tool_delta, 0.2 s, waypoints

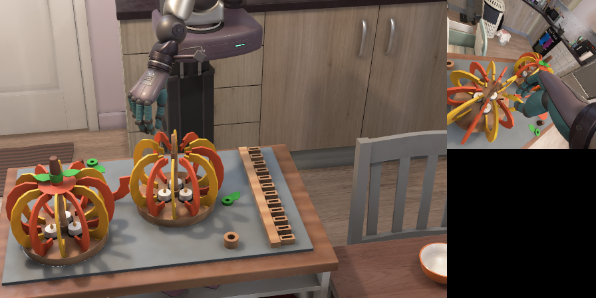R -162 864 1389, 3 100 -8, -53 -5 -85, 16, tips 16 32 124, 23 62 125, 7 63 126, -10 40 66, -22 39 59. Base. Camera 1076, 1 56 83, 100 -1 0

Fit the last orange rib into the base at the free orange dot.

R496477510500504538501t500500500i500500500m500500500r500500501l501499500 B500500500
